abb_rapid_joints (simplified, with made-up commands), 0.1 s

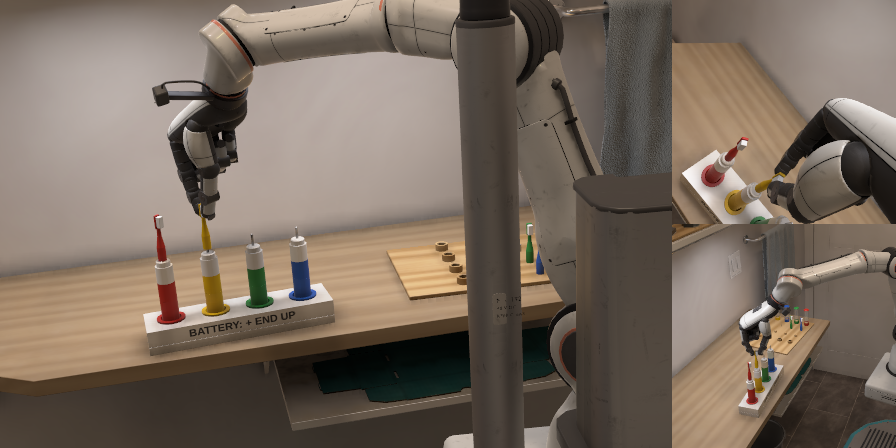R joints -50 14 83 -31 57 12, 509 498 219, 0 0 -100, 87 50 0, 0, tips 22 53 176, 23 82 178, 9 64 89, -15 61 79, -31 59 72. Torso joints 406. Camera -913 320 639, 95 -2 -31, -4 -100 -8
MoveAbsJ [-50.2,14.0,82.8,-31.5,57.3,11.8], v10, fine, tool0;
g_MoveTo 0.0;
Set_thumb [22.1,53.4,175.7];
Set_index [22.5,82.0,178.0];
Set_middle [9.5,64.1,88.8];
Set_ring [-14.8,60.8,79.5];
Set_little [-31.3,59.5,72.3];
Set_torso [406.5];

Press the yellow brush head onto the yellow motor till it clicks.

MoveAbsJ [-50.2,14.1,82.7,-31.5,57.4,11.8], v10, fine, tool0;
g_MoveTo 0.5;
Set_thumb [22.1,51.9,175.8];
Set_index [22.6,82.3,177.9];
Set_middle [9.4,64.1,88.7];
Set_ring [-14.7,60.9,79.2];
Set_little [-30.3,58.9,72.8];
